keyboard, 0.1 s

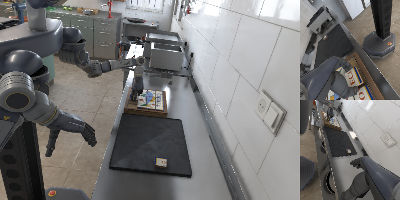R -183 441 517, 0 100 0, 76 0 66, 96, tips 15 -12 123, 21 106 124, 4 106 125, -13 107 122, -28 104 102. L -26 663 1322, 0 99 13, -3 -13 99, 51, tips 15 -12 124, 24 -78 125, 6 -79 125, -10 -42 56, -22 -42 51. Base. Camera 715, 6 45 89, 99 -12 0

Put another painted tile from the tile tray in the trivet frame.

L> a1 f1 w1 x15
